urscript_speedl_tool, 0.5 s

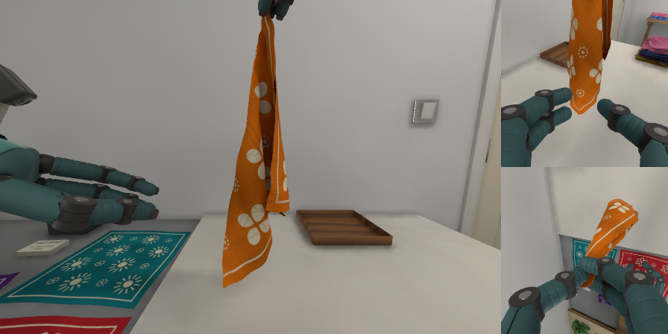R 29 -174 252, -23 87 43, 4 45 -89, 0, tips 0 -4 143, 12 2 144, -12 7 146. L -121 66 187, 79 38 48, 51 2 -86, 26, tips 0 22 146, 12 -21 147, -12 -21 147. Base. Head 0 8. Camera 1082, 0 14 99, 100 0 0

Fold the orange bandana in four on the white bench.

speedl(in_tool([-0.002, -0.004, 0.003, 0.06, 0.04, 0.67]), a=5) # right
rq_move(255) # right
set_thumb([0.000, 0.000, 0.000]) # right
set_index([0.000, 0.000, 0.000]) # right
set_middle([0.000, 0.000, 0.000]) # right
speedl(in_tool([0.000, 0.000, 0.000, 0.00, 0.00, 0.00]), a=5) # left
rq_move(202) # left
set_thumb([0.000, 0.000, 0.000]) # left
set_index([0.000, 0.000, 0.000]) # left
set_middle([0.000, 0.000, 0.000]) # left
set_base([0.000, 0.000, 0.000])
set_head([0.00, 0.00])
